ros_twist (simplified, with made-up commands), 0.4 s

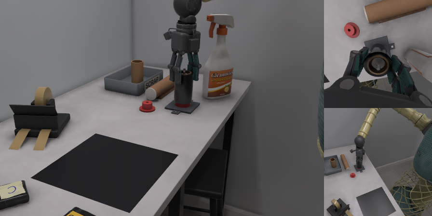R 707 -73 111, -1 0 -100, -6 -100 0, 60. Base. Camera -91 627 440, 73 -56 -39, -60 -80 2

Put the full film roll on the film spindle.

twist: {linear: {x: 0.001, y: -0.001, z: -0.001}, angular: {x: -0.01, y: 0.00, z: 0.00}}
gripper: {position: 0.080}
cmd_vel: {linear: {x: 0.000, y: 0.000}, angular: {z: 0.000}}
